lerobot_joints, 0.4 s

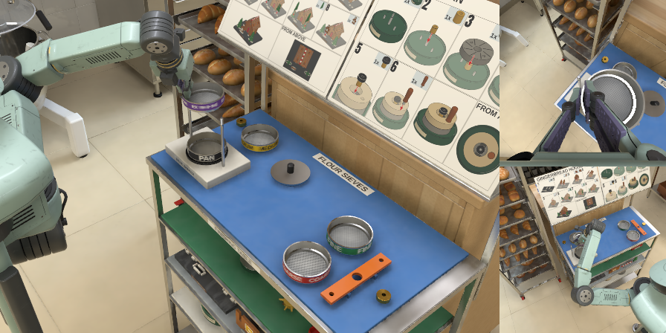R joints -64 111 60 111 92 103 -76, 719 73 229, 48 25 -84, 45 -89 0, 5. Torso joints 572. Camera -110 -838 962, 59 50 -63, 65 -76 0
{"j1.pos": -63.7, "j2.pos": 110.7, "j3.pos": 59.5, "j4.pos": 111.3, "j5.pos": 91.8, "j6.pos": 103.1, "j7.pos": -76.2, "grip.pos": 4, "t1.pos": 572.1}

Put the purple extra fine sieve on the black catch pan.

{"j1.pos": -64.6, "j2.pos": 106.2, "j3.pos": 65.5, "j4.pos": 118.1, "j5.pos": 96.9, "j6.pos": 99.9, "j7.pos": -80.2, "grip.pos": 0, "t1.pos": 571.1}
